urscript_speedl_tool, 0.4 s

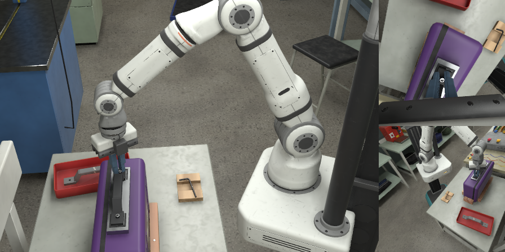R -205 820 943, 0 100 0, 83 0 56, 9. Base. Camera 1793, -1 59 81, 100 2 0

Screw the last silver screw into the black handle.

speedl(in_tool([-0.008, 0.012, 0.000, 0.01, 0.00, 2.03]), a=5)
rq_move(255)
set_base([0.000, 0.000, 0.000])
